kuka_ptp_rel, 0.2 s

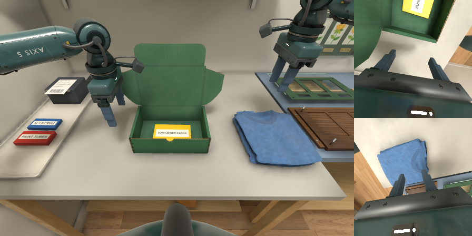R joints 114 45 -104 77 -74 95 -59, 532 -295 194, 1 2 -100, 100 -1 1, 44. L joints 101 40 -95 95 -81 91 -35, 485 180 125, 0 -1 -100, -100 1 0, 86. Torso joints 279. Base. Head 0 42. Camera 113 0 434, 74 0 -67, 0 -100 0

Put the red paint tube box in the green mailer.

L: PTP_REL {A1 0.17, A2 6.74, A3 0.40, A4 0.67, A5 -0.28, A6 1.59, A7 -5.86}
L: GRIP(83.3)
